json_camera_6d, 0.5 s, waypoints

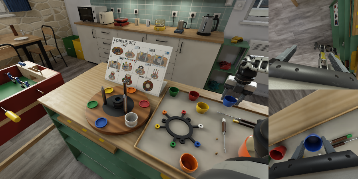R 499 55 654, 0 80 61, 77 39 -51, 56. L -436 195 107, 0 80 61, 82 -34 45, 110. Base. Head -34 37. Camera 506, 0 -80 -61
{"right": {"position": [0.499, 0.055, 0.654], "rotation": [0.636, -0.466, 0.615, 0.772, 0.386, -0.506], "gripper": 0.056}, "left": {"position": [-0.436, 0.195, 0.107], "rotation": [-0.566, -0.500, 0.656, 0.825, -0.343, 0.450], "gripper": 0.110}, "base": [0.000, 0.000, 0.000], "head": [-0.599, 0.651]}

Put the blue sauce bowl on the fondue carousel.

{"right": {"position": [0.322, 0.019, 0.588], "rotation": [0.543, -0.512, 0.666, 0.840, 0.327, -0.433], "gripper": 0.046}, "left": {"position": [-0.436, 0.195, 0.107], "rotation": [-0.565, -0.500, 0.656, 0.825, -0.343, 0.449], "gripper": 0.110}, "base": [0.000, 0.000, 0.000], "head": [-0.599, 0.651]}
